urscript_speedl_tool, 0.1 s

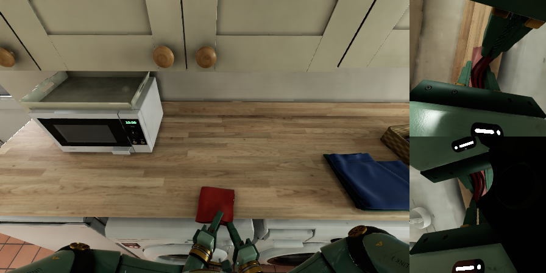R 91 653 189, -30 21 93, 0 -98 22, 6. L 53 648 219, 47 17 86, 0 98 -20, 27. Base. Head 0 46. Camera 1583, 0 72 70, 100 0 0

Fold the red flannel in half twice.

speedl(in_tool([0.000, 0.000, 0.000, 0.00, 0.00, 0.00]), a=5) # right
rq_move(241) # right
speedl(in_tool([0.004, 0.016, -0.009, 0.05, 0.00, 0.03]), a=5) # left
rq_move(204) # left
set_base([0.000, 0.000, 0.00])
set_head([0.00, 0.00])
